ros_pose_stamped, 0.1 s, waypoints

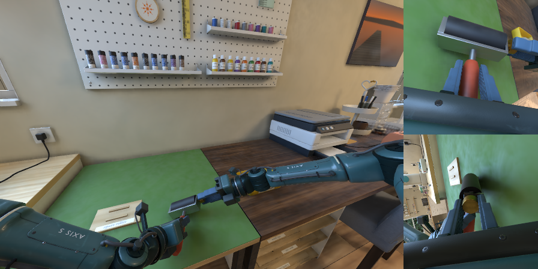R 470 -146 840, 32 83 -46, 9 -51 -86, 25. L 432 -60 805, 62 -58 -53, -32 -80 51, 27. Base. Camera 118 -28 1234, 89 -28 -36, -30 -95 0
right_pose: {position: {x: 0.4697, y: -0.1456, z: 0.8405}, orientation: {x: -0.853, y: 0.040, z: -0.162, w: 0.495}}
right_gripper: {position: 0.0247}
left_pose: {position: {x: 0.4325, y: -0.0598, z: 0.8048}, orientation: {x: 0.873, y: -0.048, z: 0.372, w: 0.312}}
left_gripper: {position: 0.0270}
base: {forward: 0.0000, left: 0.0000, turn_left: 0.000}

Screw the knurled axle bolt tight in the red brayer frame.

right_pose: {position: {x: 0.4692, y: -0.1435, z: 0.8405}, orientation: {x: -0.854, y: 0.034, z: -0.165, w: 0.492}}
right_gripper: {position: 0.0377}
left_pose: {position: {x: 0.4324, y: -0.0605, z: 0.8061}, orientation: {x: 0.873, y: -0.053, z: 0.374, w: 0.307}}
left_gripper: {position: 0.0015}
